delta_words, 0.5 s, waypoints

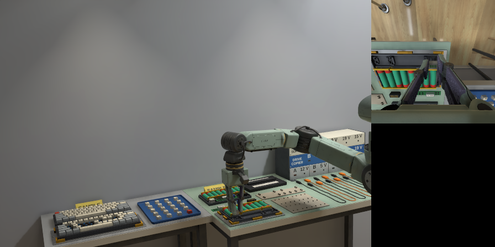R 149 593 1506, 0 100 0, -94 0 -35, 19. Camera 1453, -1 18 98, 100 6 0

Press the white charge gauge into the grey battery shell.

R down 10 close 9
